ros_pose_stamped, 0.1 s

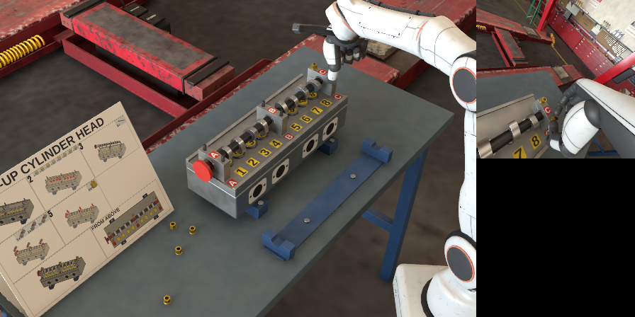R 326 -583 186, 0 0 -100, -12 -99 0, 5, tips 26 46 155, 26 82 157, 9 63 99, -14 59 88, -30 58 79. Base. Camera 478 805 1178, 5 -73 -68, -100 -7 0
pose: {position: {x: 0.3262, y: -0.5827, z: 0.1861}, orientation: {x: -0.998, y: 0.060, z: 0.001, w: 0.002}}
gripper: {position: 0.0052}
thumb: {thumb_x: 0.0258, thumb_y: 0.0462, thumb_z: 0.1548}
index: {index_x: 0.0259, index_y: 0.0819, index_z: 0.1572}
middle: {middle_x: 0.0091, middle_y: 0.0634, middle_z: 0.0987}
ring: {ring_x: -0.0137, ring_y: 0.0593, ring_z: 0.0882}
little: {little_x: -0.0305, little_y: 0.0579, little_z: 0.0794}
base: {forward: 0.0000, left: 0.0000, turn_left: 0.000}

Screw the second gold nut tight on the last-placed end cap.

pose: {position: {x: 0.3259, y: -0.5828, z: 0.1862}, orientation: {x: -0.998, y: 0.060, z: 0.001, w: 0.002}}
gripper: {position: 0.0076}
thumb: {thumb_x: 0.0187, thumb_y: 0.0452, thumb_z: 0.1548}
index: {index_x: 0.0309, index_y: 0.0829, index_z: 0.1572}
middle: {middle_x: 0.0090, middle_y: 0.0633, middle_z: 0.0979}
ring: {ring_x: -0.0138, ring_y: 0.0593, ring_z: 0.0884}
little: {little_x: -0.0303, little_y: 0.0579, little_z: 0.0789}
base: {forward: -0.0002, left: 0.0000, turn_left: 0.000}
